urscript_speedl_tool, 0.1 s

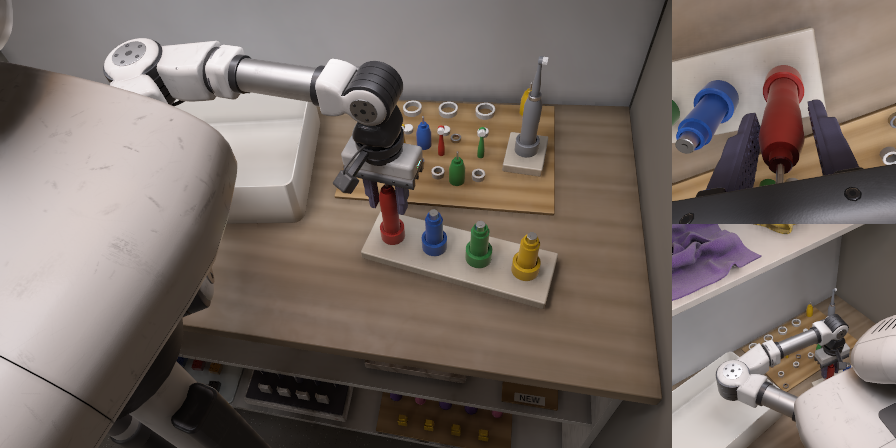R -22 686 571, 1 100 0, -91 1 41, 38. Base. Camera 800, -12 78 61, 99 16 0

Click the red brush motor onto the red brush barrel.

speedl(in_tool([0.000, 0.000, 0.000, 0.00, 0.00, 0.00]), a=5)
rq_move(157)
set_base([0.000, 0.000, 0.00])
